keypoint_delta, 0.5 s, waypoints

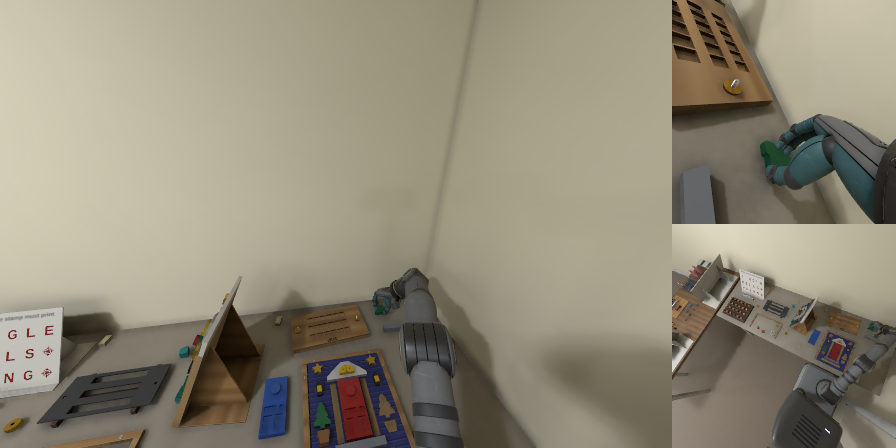R 172 626 651, 0 100 0, -63 0 78, 22, tips 13 23 104, 20 57 105, 6 58 105. Base. Camera 643, 0 39 92, 100 0 0

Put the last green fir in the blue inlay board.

R496433480488499507513500487t501514496i499493498m499492498 B500500500
